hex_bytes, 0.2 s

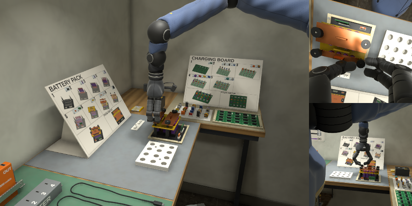R 9 430 950, 0 100 1, -14 1 -99, 19, tips 0 -22 159, 15 20 161, -15 20 160. Base. Camera 1320, 0 35 94, 100 -1 0

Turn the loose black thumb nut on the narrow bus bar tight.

7FE8088037EF7FB355DF5800800800800800800800800800800800800
